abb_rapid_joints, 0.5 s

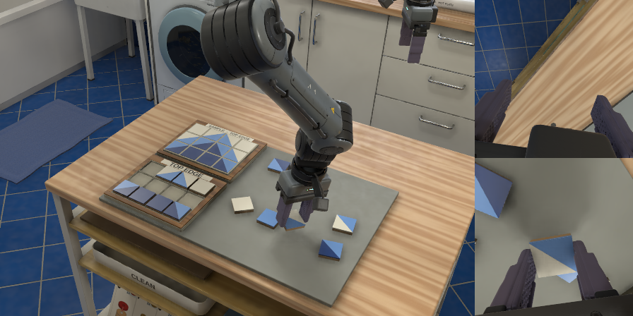R joints -5 59 -54 95 -42 -30 -18, 143 -342 70, -16 9 -98, -91 -41 11, 44. L joints 7 -3 -18 94 -1 -102 19, 451 105 253, 0 0 -100, 0 -100 0, 94. Torso joints 757. Base. Camera 58 -1202 849, -3 81 -59, 100 4 0
T_ROB_R: MoveAbsJ [-4.8,58.7,-54.4,95.5,-42.2,-30.2,-17.9], vmax, fine, tool0;
T_ROB_R: g_MoveTo 44.1;
T_ROB_L: MoveAbsJ [7.0,-2.6,-18.4,94.5,-0.7,-101.9,19.2], vmax, fine, tool0;
T_ROB_L: g_MoveTo 94.0;
Set_torso [756.9];
Set_base [0.0,0.0,0.0];

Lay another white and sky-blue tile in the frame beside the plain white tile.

T_ROB_R: MoveAbsJ [-24.4,57.9,-60.2,105.3,-8.1,-42.4,-3.5], vmax, fine, tool0;
T_ROB_R: g_MoveTo 39.2;
T_ROB_L: MoveAbsJ [7.0,-2.5,-18.5,94.7,-0.7,-102.1,19.3], vmax, fine, tool0;
Set_torso [755.3];
Set_base [-0.1,0.0,0.0];
